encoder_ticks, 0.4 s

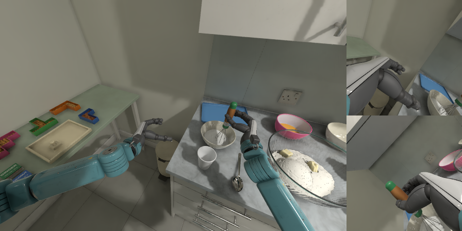R joints 16 18 -26 106 -30 -28 137, 580 -126 193, 69 72 -1, 72 -69 3, 22, tips 17 33 123, 21 70 126, 6 70 126. L joints 24 49 -51 126 -16 -48 144, 488 129 152, 54 -77 -35, -82 -57 -1, 90, tips 15 6 125, 21 -100 126, 4 -99 126. Torso joints 403. Base. Head 12 41. Camera 121 16 558, 74 15 -66, 20 -98 0
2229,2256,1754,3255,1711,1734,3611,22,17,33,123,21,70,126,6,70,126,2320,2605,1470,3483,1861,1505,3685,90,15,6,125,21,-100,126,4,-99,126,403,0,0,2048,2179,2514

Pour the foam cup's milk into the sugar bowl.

2271,2172,1733,3191,1664,1728,3599,8,20,59,112,20,53,121,5,60,123,2321,2604,1470,3485,1861,1501,3683,90,15,6,125,21,-100,126,4,-99,126,402,0,0,2048,2179,2514
